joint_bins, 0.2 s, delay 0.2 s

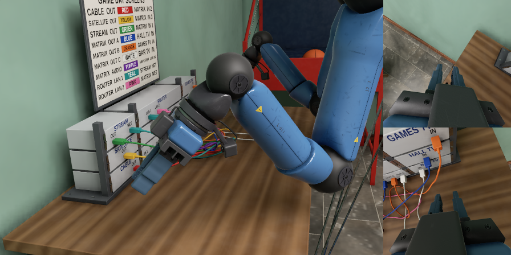R joints 27 7 129 13 -102 -15, 501 -379 131, 58 -6 -81, -10 -100 0, 27. L joints 48 10 130 16 -99 -15, 440 525 175, 62 29 -73, 42 -91 0, 24. Torso joints 604. Base. Camera 165 1048 446, 31 -90 -30, -95 -31 -6

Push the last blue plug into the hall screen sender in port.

134 124 120 129 139 124 73 128 128 128 128 128 128 65 128 128 128 128
